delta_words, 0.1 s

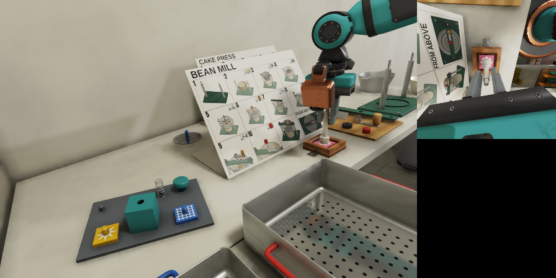R 301 249 630, 0 100 0, 75 0 -66, 22. Camera 343, -5 40 92, 99 11 0

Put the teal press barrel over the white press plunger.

R left 1 up 33 tipaway 0
